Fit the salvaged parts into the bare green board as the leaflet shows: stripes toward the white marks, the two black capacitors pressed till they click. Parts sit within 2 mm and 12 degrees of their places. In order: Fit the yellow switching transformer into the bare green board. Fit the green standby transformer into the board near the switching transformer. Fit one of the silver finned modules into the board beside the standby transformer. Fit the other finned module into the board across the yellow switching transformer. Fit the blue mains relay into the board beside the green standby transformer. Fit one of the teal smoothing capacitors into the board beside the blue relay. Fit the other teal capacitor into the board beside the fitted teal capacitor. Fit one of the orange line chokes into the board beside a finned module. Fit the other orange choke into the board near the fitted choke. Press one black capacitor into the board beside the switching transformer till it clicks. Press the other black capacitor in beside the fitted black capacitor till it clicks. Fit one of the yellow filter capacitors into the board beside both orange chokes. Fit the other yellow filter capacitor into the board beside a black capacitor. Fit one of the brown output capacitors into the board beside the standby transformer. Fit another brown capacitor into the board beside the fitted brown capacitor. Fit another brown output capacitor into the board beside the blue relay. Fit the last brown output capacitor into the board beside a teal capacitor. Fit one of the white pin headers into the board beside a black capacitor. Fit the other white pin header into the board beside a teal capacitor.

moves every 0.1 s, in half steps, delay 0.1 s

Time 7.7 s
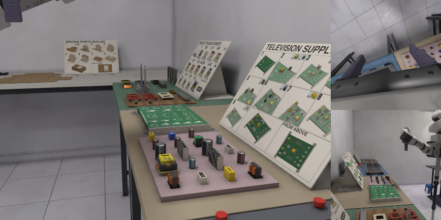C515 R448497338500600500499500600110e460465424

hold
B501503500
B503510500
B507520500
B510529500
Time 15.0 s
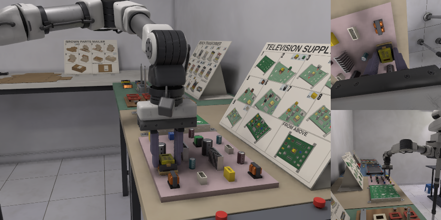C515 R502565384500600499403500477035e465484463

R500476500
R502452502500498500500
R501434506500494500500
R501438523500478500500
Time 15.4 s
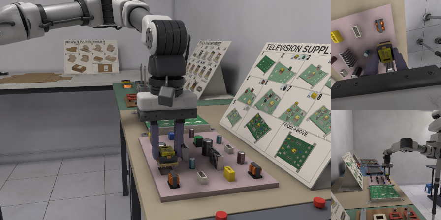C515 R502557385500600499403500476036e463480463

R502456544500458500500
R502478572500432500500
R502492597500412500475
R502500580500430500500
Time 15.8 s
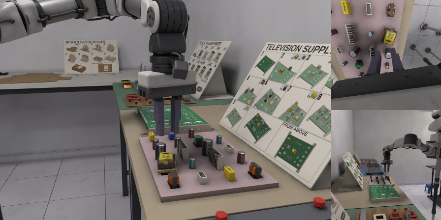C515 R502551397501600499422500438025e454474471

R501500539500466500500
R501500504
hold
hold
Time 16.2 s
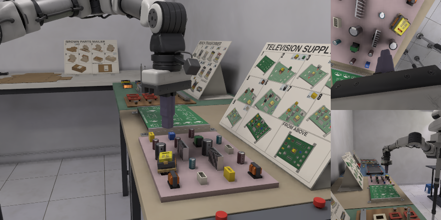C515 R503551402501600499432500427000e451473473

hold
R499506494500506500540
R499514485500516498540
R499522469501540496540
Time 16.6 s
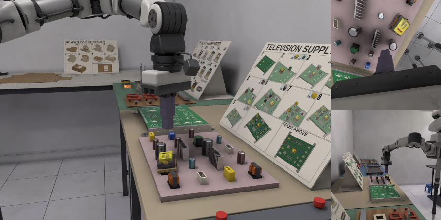C515 R503552401501600499429500430000e451474473

R498526454501564494540
R496520444503580495534
R497512442504584493500
R497508450504574493500
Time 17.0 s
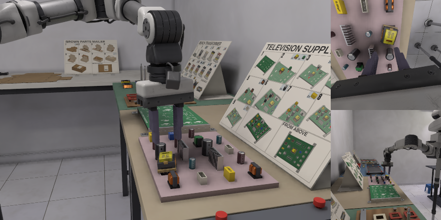C515 R502556391505600500404505473046e458477468

R498510463503558495500
R499508477502536498500
R499504487500518500500
R501500496500506500500
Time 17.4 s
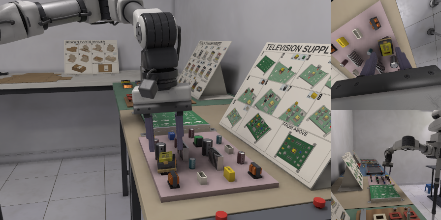C515 R502557386507600500400507502046e461479465

hold
hold
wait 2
R500500502499500496500
R500500502498500491500
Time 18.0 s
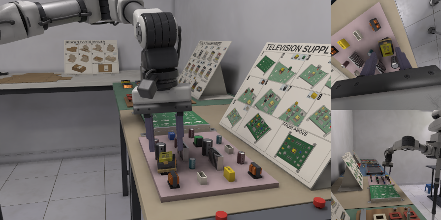C515 R502557386508600500400508503046e461479465

R502500502498500491500
R502502502498500491500
R502510500
R498518500
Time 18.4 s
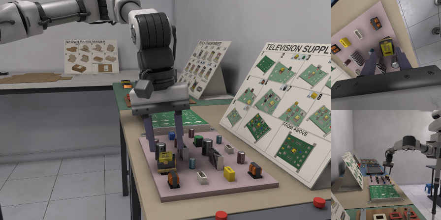C515 R502558386514599498401514502046e459478467

R498522500
R500524500
R500524500
R500522500
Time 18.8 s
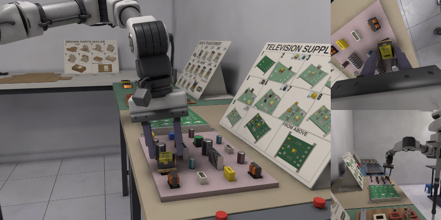C515 R502562386514599498401514502046e460481466

R498518500
R500512500
hold
hold
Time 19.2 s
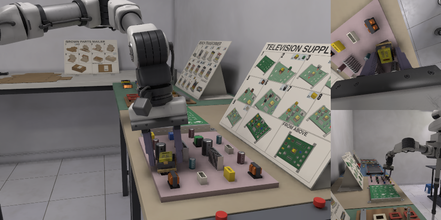C515 R502565386514599498401514502046e461482466

R500500500
R500500500500500500460
R500500500500500500460
R500500500500500500460
hold
R500500500500500500464
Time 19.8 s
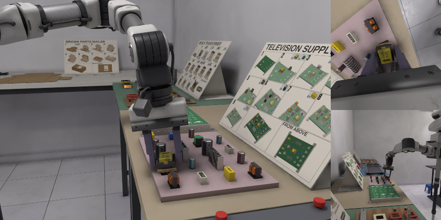C515 R502565386514599498401514502035e461482466

hold
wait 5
R500488500
R500474500
R501450504500496500500
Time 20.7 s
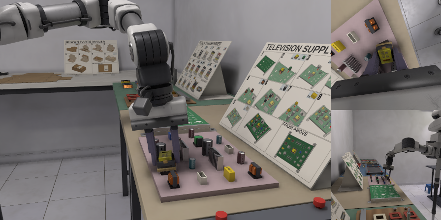C515 R502563386514599498401514502035e460481466

R502434509500490502500
R502440525496470501500
R502460546493448503500
R501482574491422504500
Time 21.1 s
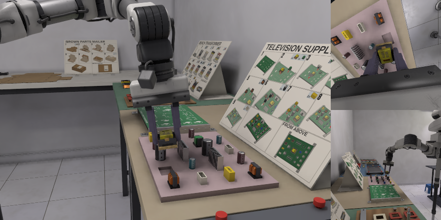C515 R502552391513599498402513483035e455475470

R503494595488404506500
R503500613488394506500
R503500620488392506500
R504500624490392506500
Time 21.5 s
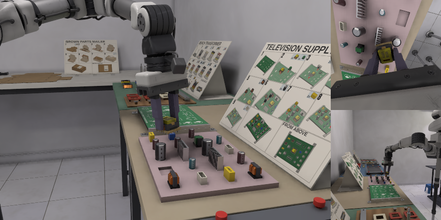C515 R503552412510599498436505423035e441474480

R504502624492390506500
R504502624492390506500
R503500622493390505500
R502500624495390505500
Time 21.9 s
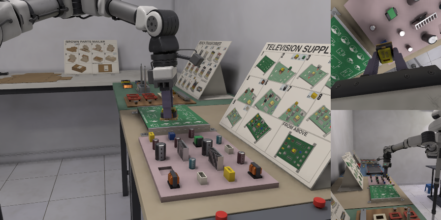C515 R504552436507600498507498400035e428472487

R502500624497390505500
R503502622497390505500
R502502617497390505500
R502500609497390505500
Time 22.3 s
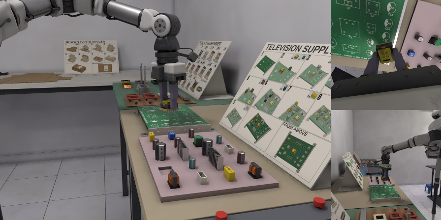C515 R504552461504600499575496433035e420471489

R502500599499392506500e486510507
R502500582501400504500e491522510
R502504564501412504500
R502516546502430502500
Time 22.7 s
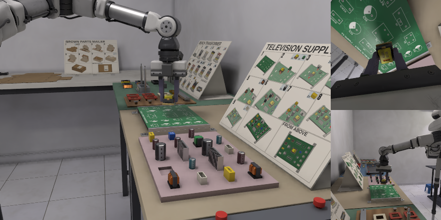C515 R505552478501600499600499497035e418473490

R501530531502450502500
R501538515502472502500
R501538506500486500500
R500530502500496500500
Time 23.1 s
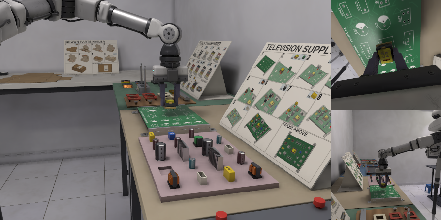C515 R505559482500600499598500522035e420476490

R500518502
hold
hold
hold
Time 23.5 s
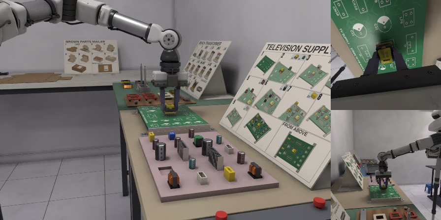C515 R505561483500600499598500522035e420477491

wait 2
R502500498500498498500
R506500499501498496500
R506500499501498496500
R504502501
R500504500
